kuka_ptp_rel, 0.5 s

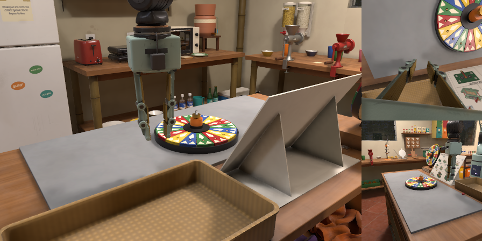R joints -19 40 121 -3 19 42, 646 211 140, 1 -2 -100, -34 -94 1, 41. Torso joints 249. Base. Camera 6 592 431, 76 -55 -34, -59 -81 -1

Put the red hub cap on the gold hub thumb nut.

PTP_REL {A1 -8.44, A2 3.80, A3 1.46, A4 0.64, A5 -5.46, A6 -9.17}
